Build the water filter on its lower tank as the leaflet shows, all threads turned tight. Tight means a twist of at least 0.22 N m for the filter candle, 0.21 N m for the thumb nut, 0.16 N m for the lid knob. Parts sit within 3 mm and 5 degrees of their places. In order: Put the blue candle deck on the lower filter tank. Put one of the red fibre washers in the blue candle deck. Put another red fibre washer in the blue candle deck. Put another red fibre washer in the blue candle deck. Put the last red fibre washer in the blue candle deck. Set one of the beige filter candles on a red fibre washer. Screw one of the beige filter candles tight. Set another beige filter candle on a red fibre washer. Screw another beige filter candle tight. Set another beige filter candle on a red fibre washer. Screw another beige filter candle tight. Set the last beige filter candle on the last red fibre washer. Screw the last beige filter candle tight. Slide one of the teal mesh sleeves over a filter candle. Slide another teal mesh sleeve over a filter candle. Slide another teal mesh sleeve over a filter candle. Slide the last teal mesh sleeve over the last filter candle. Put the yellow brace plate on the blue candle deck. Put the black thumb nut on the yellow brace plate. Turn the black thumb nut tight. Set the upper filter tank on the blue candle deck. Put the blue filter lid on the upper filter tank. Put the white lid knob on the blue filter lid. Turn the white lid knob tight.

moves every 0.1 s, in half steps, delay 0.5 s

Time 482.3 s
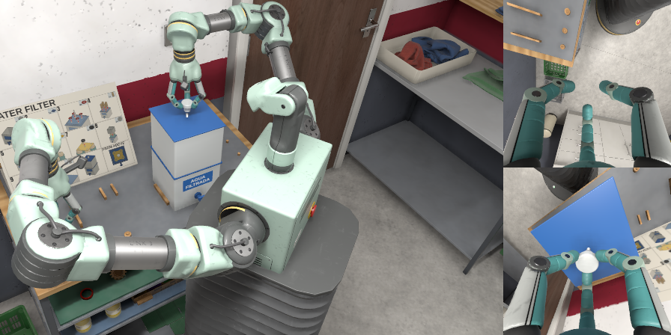C542 R476718554507600498410507543030t500478646i520511646m480512646e534664589 L411724441500600499599500484043t500530646i526485646m474486646e437668375

R503506498
R503510498
R502510499
R502510499
R502510499
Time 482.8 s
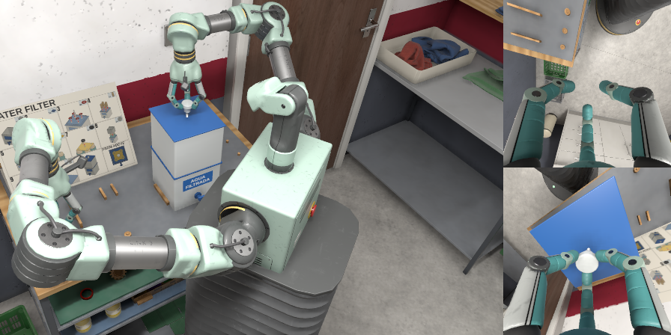C542 R476719555507600498410507542030t500477646i520511646m479512646e534665590 L411724441500600499599500484043t500530646i525485646m474486646e437668375

hold
hold
hold
hold
hold
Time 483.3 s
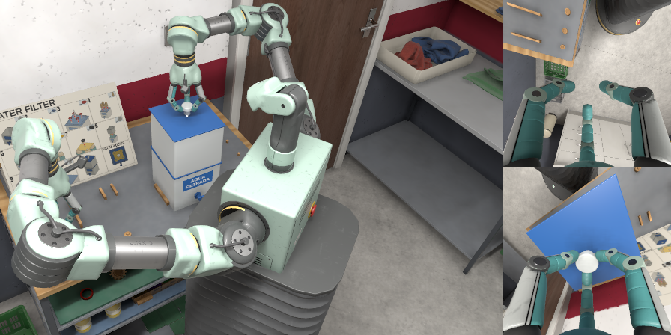C542 R476721554507600498410507542030t500477646i520511646m479512646e534666590 L411724441500600499599500484043t500530646i525485646m474486646e437668375

R504498500
R504500500
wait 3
R502502499
R502504499t500505498i495496498m505496498e496496498
R502504499t500502499i498499499m502499499
Rt500499500i501500500m499500500
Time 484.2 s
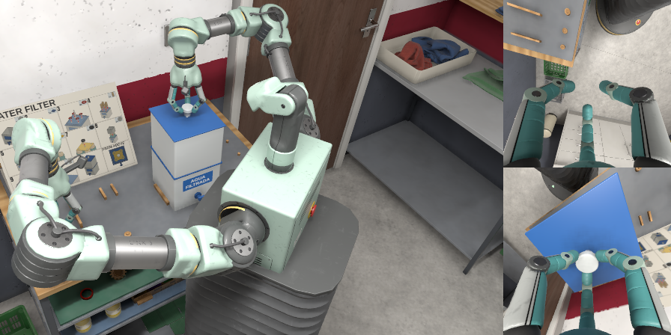C542 R477722555507600498410507542030t500477646i520511646m479512646e534667591 L411724441500600499599500484043t500530646i526485646m474486646e437668375

Rt500498500i502501500m498501500
Rt500497500i503502500m497502500
Rt500496500i504502500m496502500
Rt500496500m497502500
R503498498500500504500t500497500
R504498500502500508500t500498500
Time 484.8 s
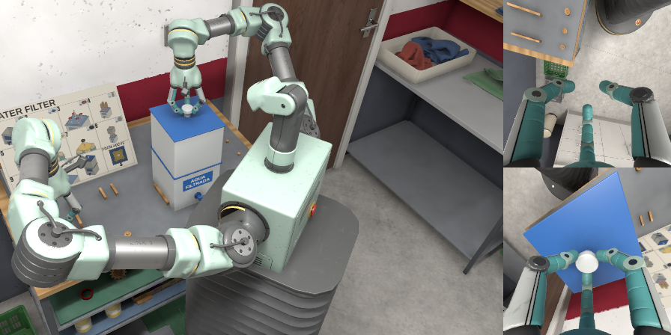C542 R477723555507600498410507542033t500476646i521512646m478512646e534666590 L411724441500600499599500484043t500530646i526485646m474486646e437667375

R506498499503500512500i501501500
R504496500502500511500t500499500
hold
hold
R502498499501500502500
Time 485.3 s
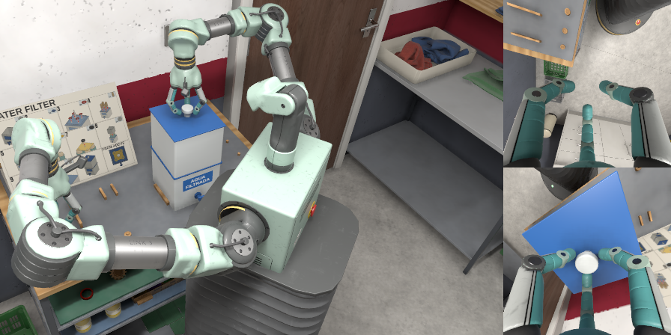C542 R476723554506600498410506542042t500471646i525514646m475515646e534666591 L411724441500600499599500484043t500530646i525485646m474486646e437668375

hold
hold
R503498498500482500500
R503498498500464500500
R503498498500454500500
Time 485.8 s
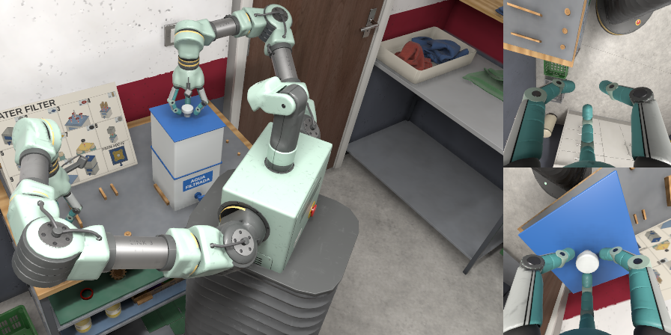C542 R477723555500600499409500542043t500470646i526515646m474515646e537667592 L411724441500600499599500484043t500530646i525485646m474486646e437668375

R502498499500456500500t500504500i497498500m503498500
R502498499500472500500t500508500i494496500m506497500
Rt500503499i496498499m504498499
Rt500502500i498499500m501499500
R503498501500506500500i497498500m499500500
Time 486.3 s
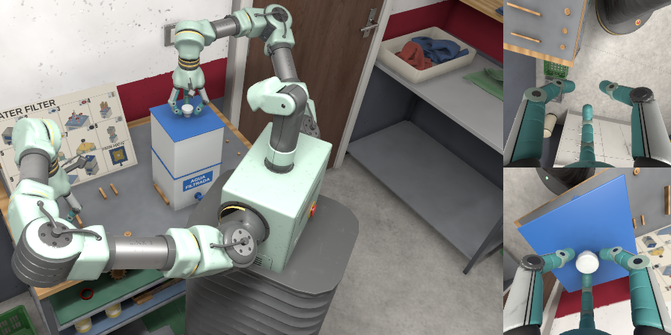C542 R477723554500600500406500534043t500470646i526515646m474515646e537667592 L411724441500600499599500484043t500530646i525485646m474486646e437668375

R503498501500534500500t500499501
R502498499500566500500
R503498498500600500500t500503499i497499499m503498499
R503498498500618500500t500506498i493497497m507496498
R504498500500628500500t500507497i492497496m509495497
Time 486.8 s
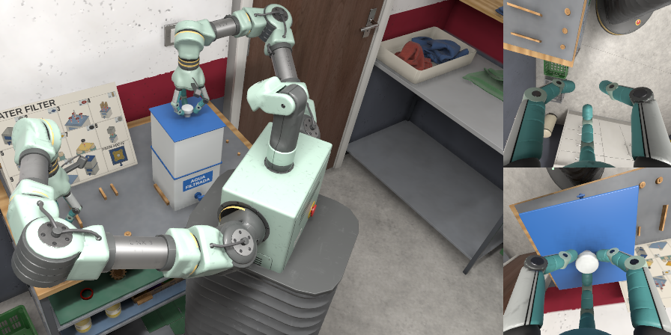C542 R477723555500600500401500515034t500475646i521512646m478513646e537667592 L411724441500600499599500484043t500530646i526485646m474486646e437668375

R503498501500632500500t500505498
R503498501500634500500
R503498498500634500500i492498497m507494497e493504500
R503498498500632500500t500505498i491498497
R503498498500632500500
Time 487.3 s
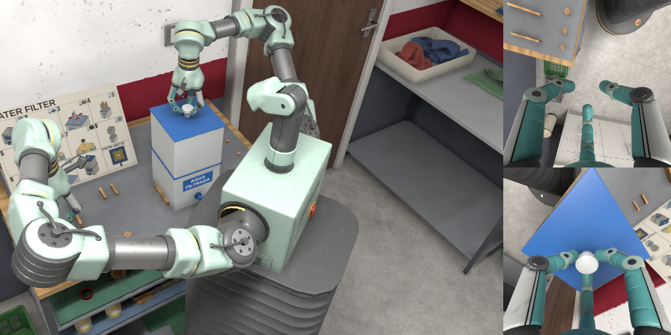C542 R477723554500600500429500570031t500477646i520510646m479513646e537668592 L411724441500600499599500484043t500530646i525485646m474486646e437668375

R503498498500632500500
R503498498500634500500t500506498i490497496m508493496
R503498498500634500500t500507498i488497496m509492496
R503498498500632500500t500507497i488496495m510492495
R503498498500632500500
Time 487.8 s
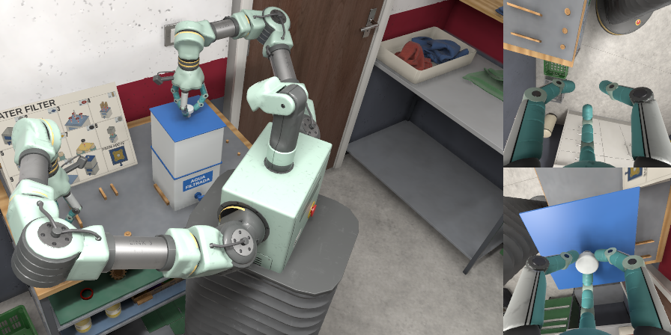C542 R477724555500600500523500597030t500477646i520510646m479513646e536670593 L411724441500600499599500484043t500530646i526485646m474486646e437668375

R503498498500632500500i488497495
R502498496500634500500e494508501
R502498496500632500500
R502496496500632500500
R501496497500632500500
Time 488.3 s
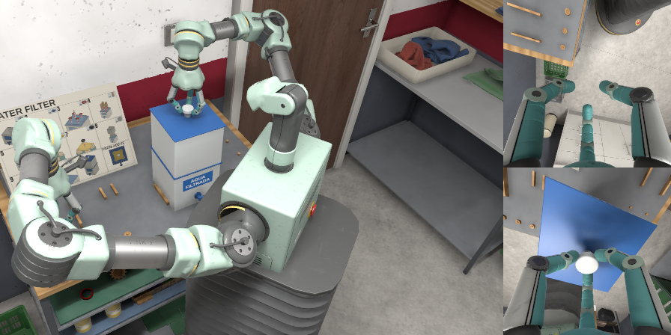C542 R477724555500600500595500530030t500478646i520510646m480513646e535672594 L411724441500600499599500484043t500530646i526485646m474486646e437668375

R501498497500634500500
R501498497500634500500
R502498499500634500500
R502498499500632500500
R502498499500632500500
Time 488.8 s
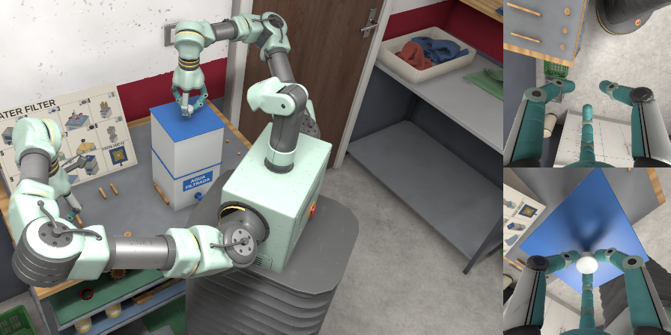C542 R477724555500600500575500434030t500477645i520510646m480513646e534675594 L411724441500600499599500484043t500530646i525485646m474486646e437668375

R502498499500632500500
R502498499500632500500e492512502
R502496499500628500500
R503498498500614500500
R503498498500592500500
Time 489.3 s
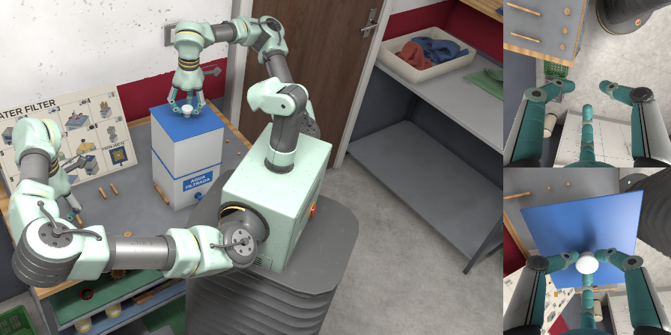C542 R477724555500600500492500400030t500477645i520510645m479513646e533678595 L411724441500600499599500484043t500530646i525485646m474486646e437668375

R503498498500558500500
Ri488498495m510492495
hold
hold
Rt500505498i491498497m508494497
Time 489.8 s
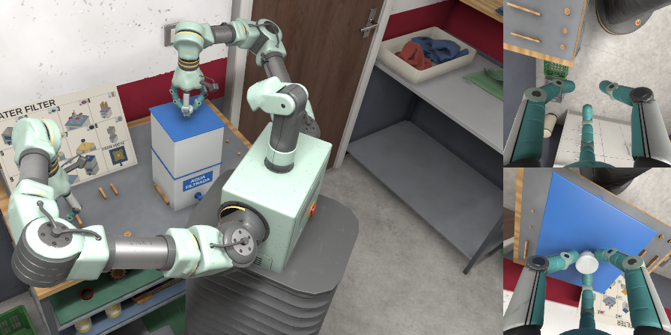C542 R477724555500600500409500459030t500477645i520510645m479513646e531681596 L411724441500600499599500484043t500530646i525485646m474486646e437667375

Rt500502499i497499499m503498499
Rt500499500i501500500m500501500
R503498501500496500500t500498500i502501500m498501500
R503498501500468500500t500497500i503502500m497502500
R502498499500434500500t500497500
R502496499500400500500m499501500
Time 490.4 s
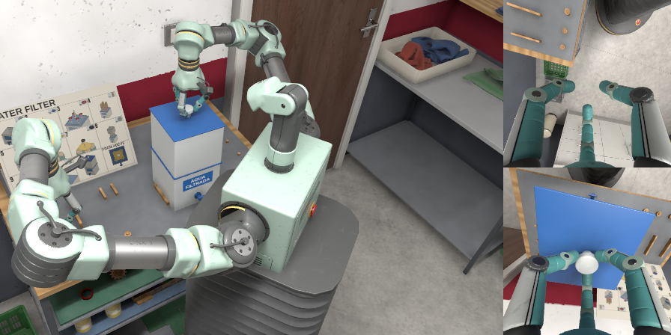C542 R477724554500600500403500476030t500477645i519510645m479512646e531682596 L411724441500600499599500484043t500530646i526485646m474486646e437667375

R502496499500382500500t500498500i502502500m499500500
R503498498500372500500t500498500i502502500m499500500
R502498499500368500500t500498501i502502501
R503498498500368500500t500498501i502502501
R502498499500368500500
R502498499500368500500
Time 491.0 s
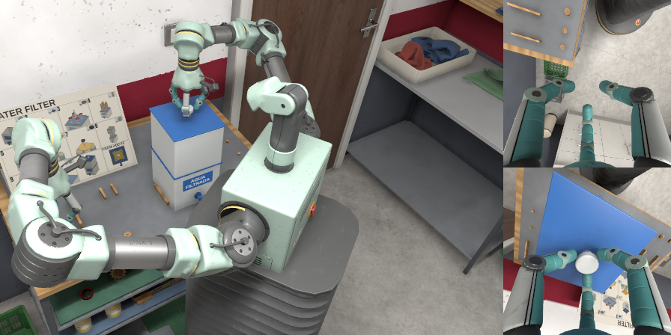C542 R477724555500600500417500445038t500473646i523512646m476515646e531681596 L411724441500600499599500484043t500530646i525485646m474486646e437667375

R502498499500366500500
R502496499498366501500
R503496498498368501500e506480494
R503498498500368500500m499500501
R503498498501368502500
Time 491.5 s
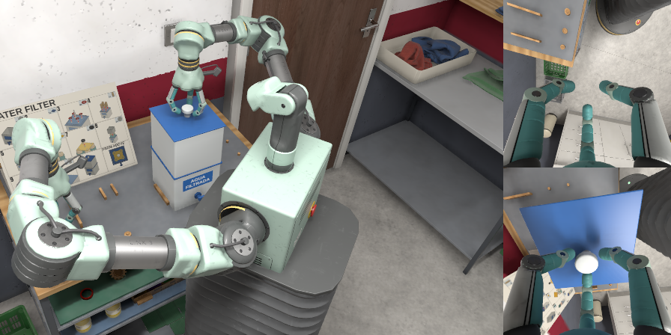C542 R477724555500600500492500400042t500471646i525514646m475515646e533678595 L411724441500600499599500484043t500530646i525485646m474486646e437667375

R502498499501366502500
R502496499500368500500
R502498499500368500500
R502498499500368500500
R502498499498368501500
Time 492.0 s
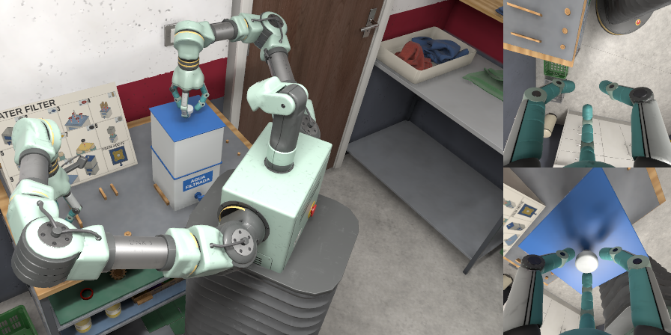C542 R477724555500600500587499450043t500470647i526515647m475515646e534674594 L411724441500600499599500484043t500530646i526485646m474486646e437668375

R503496498500368500500
R503498498500368500500
R502498499501366502500
R503498501498368501500
R503498501500372500500
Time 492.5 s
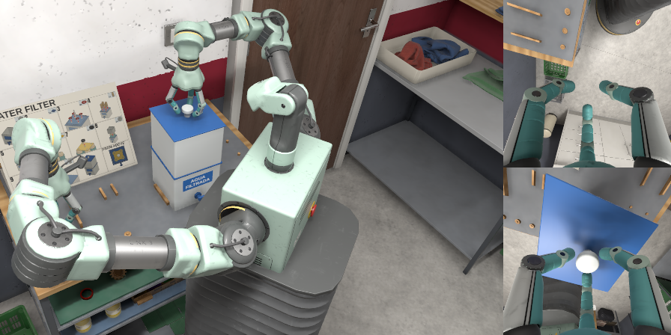C542 R477724555500600500587500549044t500470647i526515647m474515647e535672593 L411724441500600499599500484043t500530646i525485646m474486646e437667375

R502498499500386500500
R502498499500408500500t500504500i496498500m505498500e499488494
R502496499500442500500t500505500m505497500
Rt500505500i496497500m505497500
Rt500505500i496497500m505497500
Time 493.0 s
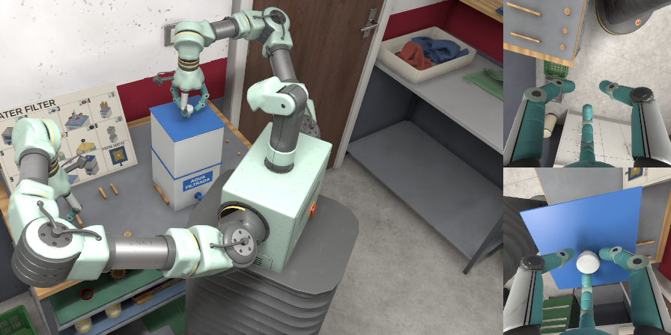C542 R477724555500600500503500600044t500470647i526515647m474515647e536670593 L411724441500600499599500484043t500530646i525485646m474486646e437667375

R503498498500506500500t500505500i496497500m505497499
R503498498500534500500t500501499i498499499m503498498
R503500498500568500500t500504498i494497497m507496496
R502500499500600500500t500506497i490496495m510493495
R502498499500620500500i490496496m509494496
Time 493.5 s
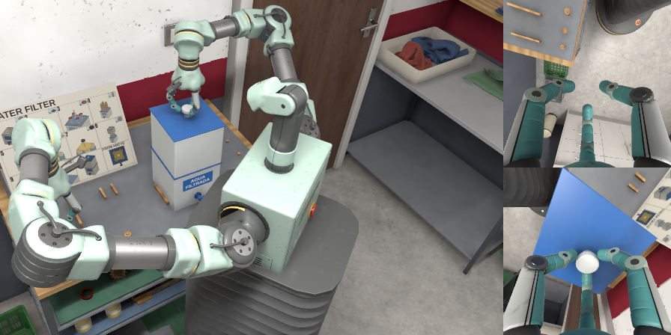C542 R477724555500600500444500583036t500474647i523513647m477513647e536668592 L411724441500600499599500484043t500530646i526485646m474486646e437668375

R502498499500628500500
R503498498500632500500i491497497
R503498498500632500500
R503498498500632500500
R502498499500632500500
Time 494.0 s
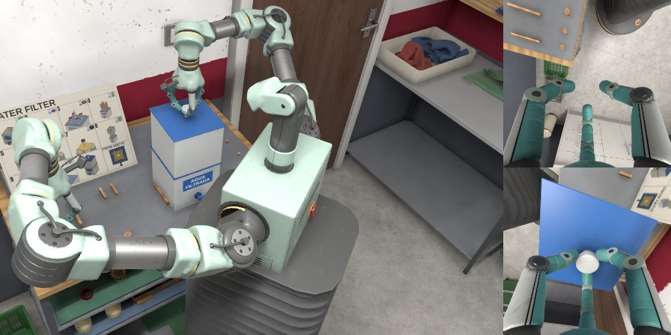C542 R477724555500600500475500597031t500477646i521511646m480512646e536669592 L411724441500600499599500484043t500530646i525485646m474486646e437668375

R503498498500634500500e494506501
R504498500500634500500m507493497
R503498498500632500500
R502498499500632500500
R502498499500632500500
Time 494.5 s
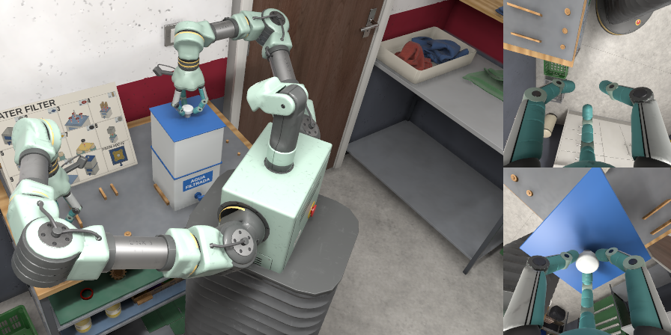C542 R477724555500600500561500580031t500477646i521511646m480512646e535672593 L411724441500600499599500484043t500530646i525485646m474486646e437668375

R502498499500634500500
R502498499500634500500
R503498498499632498500
R503498498499632498500
R503498498500632500500
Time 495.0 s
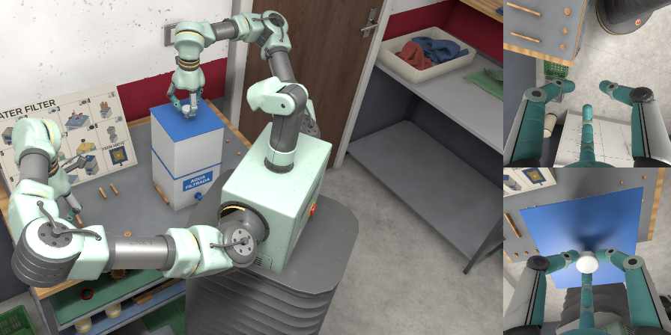C542 R477724555500600500599500489031t500477646i521511646m480511647e535674594 L411724441500600499599500484043t500530646i525485646m474486646e437667375

R502498499500634500500e491510501
R502498499500632500500
R502498499500632500500
R502498499500632500500
R502498499500630500500
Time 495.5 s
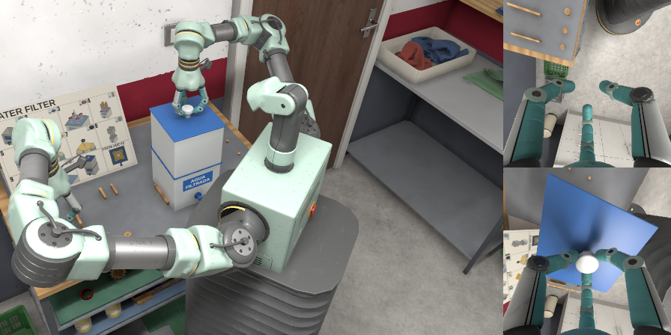C542 R477724555500600500533500405031t500477646i520511646m479511647e533677595 L411724441500600499599500484043t500530646i525485646m474486646e437668375

R502498499500614500500
R503498498500592500500
R503498498500556500500
R503498498500526500500
hold
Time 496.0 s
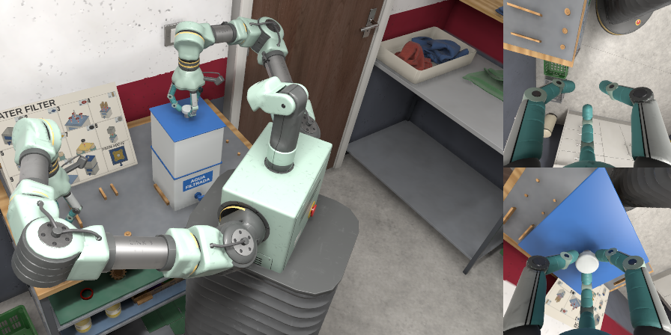C542 R477724555500600500436500423031t500477646i520511646m479511647e532680595 L411724441500600499599500484043t500530646i525485646m474486646e437667375

hold
hold
Rt500503499i496499499m504497499
Rt500499500i500499500m501500500
Rt500498500i501501500m499501500
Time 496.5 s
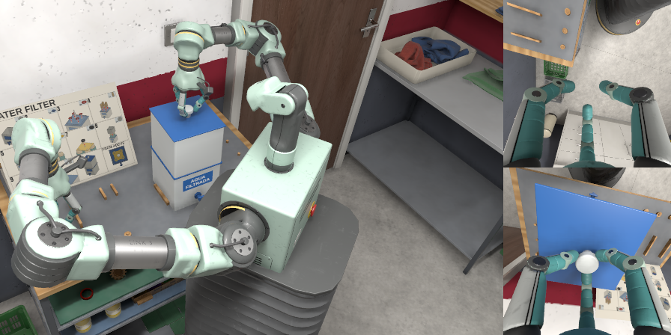C542 R477724555500600500403500475031t500477646i520511646m479511647e531682596 L411724441500600499599500484043t500530646i525485646m474486646e437667375

R502498499500496500500t500497500i502501500m498501500
R502498499500468500500t500496500i503502500m497502500
R502498499500434500500t500496500i504502500m495503500
R502498499500400500500i503502500m497502499
R502498499500382500500t500498500
R503498498500372500500i501501500
R502496499498368501500
R503498498500368500500
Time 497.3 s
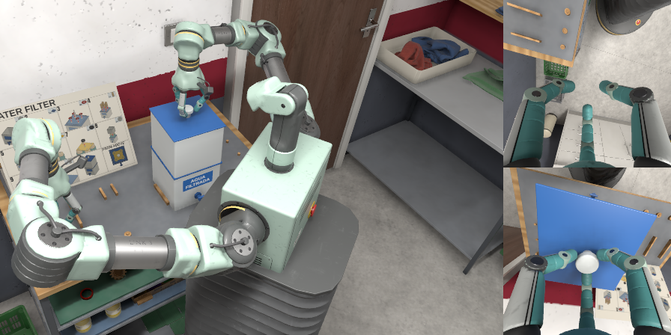C542 R477724555500600500404500470036t500473646i522512646m477513647e531682596 L411724441500600499599500484043t500530646i526485646m474486646e437667375

R503498501500368500500e507480496
R502498499500368500500
R502496499500368500500
R502496499500366500500
R503498498501366502500
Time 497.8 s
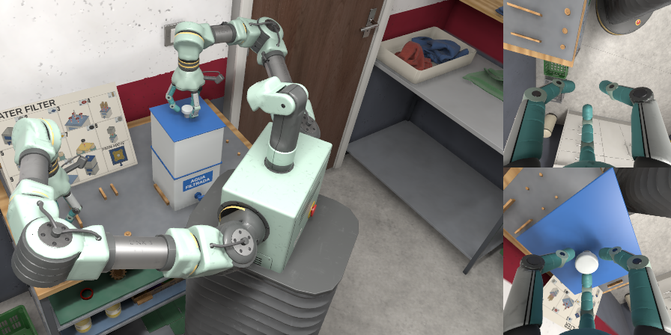C542 R477724555500600500453500412043t500470646i525514647m474514646e532679595 L411724441500600499599500484043t500530646i526485646m474486646e437667375

R502498499499368503500
R503498498500368500500
R502498499500368500500
R502498499500368500500
R502498499500368500500
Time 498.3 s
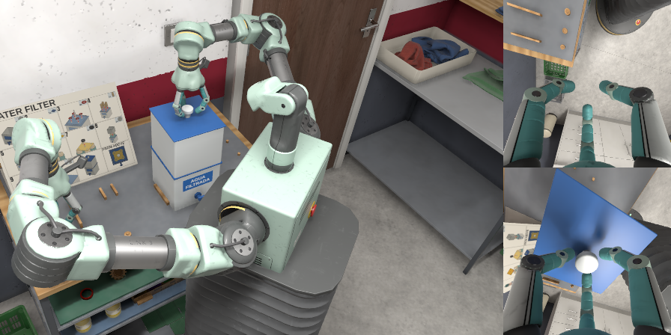C542 R477724555501600500551500414043t500470646i526515647m474514646e534675594 L411724441500600499599500484043t500530646i526485646m474486646e437667375

R503496498500366500500
R503496498501366502500
R503496498499368503500e504486495
R502498499500368500500
R503498501500368500500
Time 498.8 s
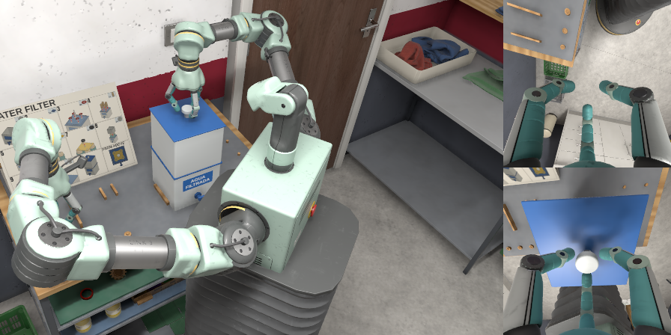C542 R477724555500600500600500500043t500470646i526515647m474514646e535673594 L411724441500600499599500484043t500530646i525485646m474486646e437667375

R502498499500368500500
R502498499500372500500
R502498499500386500500
R503498501500408500500t500504500i496498500m503499500
R502498499500444500500t500510500m509496500
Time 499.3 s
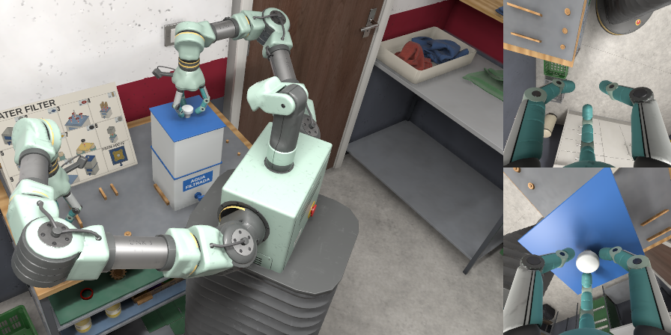C542 R477724554500600500543500590043t500470646i526515647m474514646e536670593 L411724441500600499599500484043t500530646i526485646m474486646e437667375

R502498499500474500500t500507500i496498500
Rt500504500i496498500m504498500
R502498499500504500500t500499500i496497500m499500500
R502498499500534500500t500502499i498499499m503498499
R502498499500568500500t500506498i494496497m509495497
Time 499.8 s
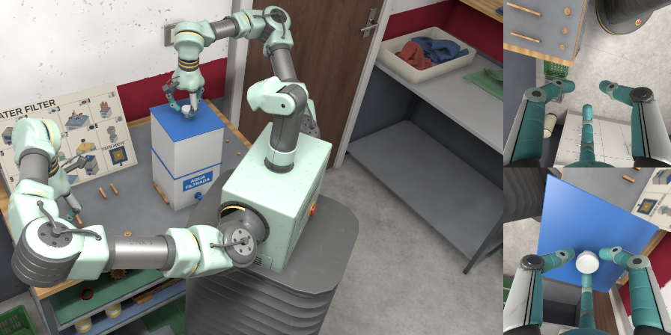C542 R477724555500600500453500588042t500471646i525514647m474514646e536669592 L411724441500600499599500484043t500530646i526485646m474486646e437667375

R504498500500600500500t500509497i492496496m511493495
R504498500500620500500e498504501
R503498498500628500500i491498497m509493496
R502498499500632500500
R502498499500632500500
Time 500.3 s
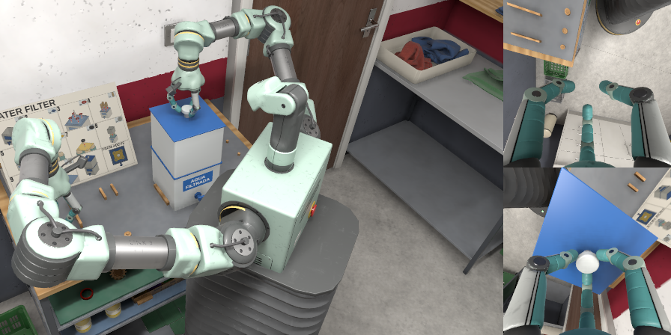C542 R477724555500600500445500584033t500476647i521512647m478513647e536669592 L411724441500600499599500484043t500530646i525485646m474486646e437667375

R502498499500634500500m508492496
R504498500500632500500
R504498500500632500500
R503498498500632500500
R503498498502634499500
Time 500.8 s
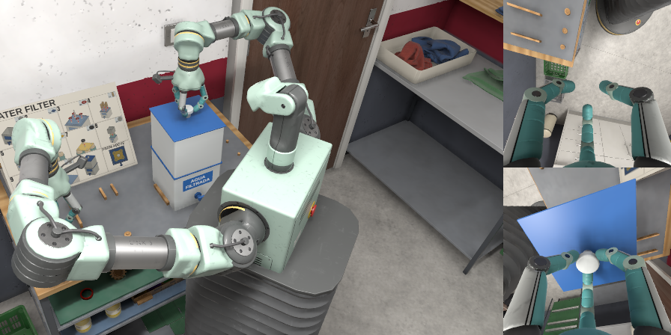C542 R477724555500600500533500594030t500478646i521511646m480513647e536670593 L411724441500600499599500484043t500530646i526485646m474486646e437668375

R503498498502634499500
R503498498500632500500e490506499
R503498498500632500500i491499497m508492496
R503498498500632500500t500508497i489498496m510491495
R503498498500634500500t500507497i491499497m508492496
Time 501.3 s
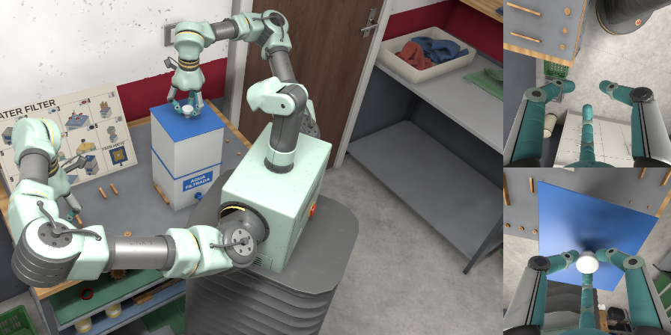C542 R477724555500600499598500520030t500478646i521511646m480512647e535673594 L411724441500600499599500484043t500530646i525485646m474486646e437668375

R503498498500634500500i490498496m509492495
R502498499500632500500t500509497i490498496m511491495
R501498497500632500500t500507497i492499497m509493496
R501498497500632500500
R501498497500632500500
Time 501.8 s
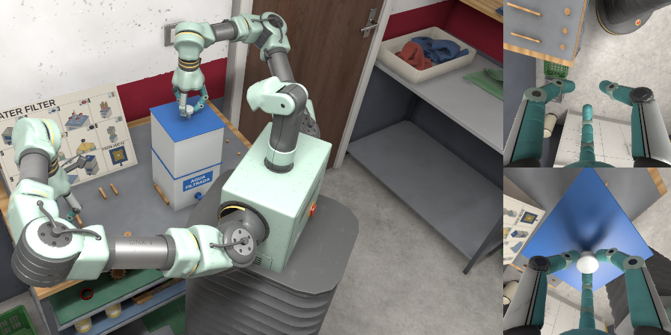C542 R477724555500600500568500426030t500477646i521511646m480512647e534675594 L411724441500600499599500484043t500530646i526485646m474486646e437667375

R502498499500632500500i492498497
R502498499500630500500e492514502
R502498499498614501500
R502498499498592501500
R502498499500556500500
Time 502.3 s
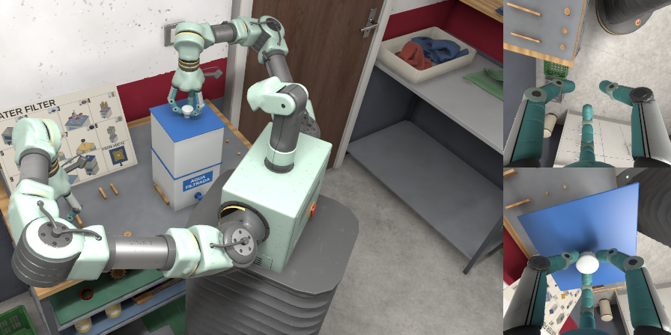C542 R477724555500600500472500404030t500477646i520512646m479511647e533679595 L411724441500600499599500484043t500530646i525485646m474486646e437667375

R502498499500526500500
R502498499500508500500
hold
hold
Rt500505498i494499498m507494497
